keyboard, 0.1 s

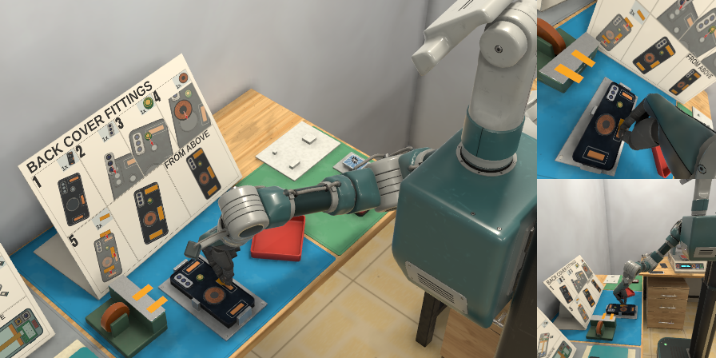R -97 1252 1000, 17 97 -17, -62 24 74, 0, tips 15 39 124, 17 51 125, 6 44 68, -10 41 61, -21 40 55. Base. Camera 1294, -1 70 71, 100 1 0

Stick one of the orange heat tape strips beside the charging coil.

-
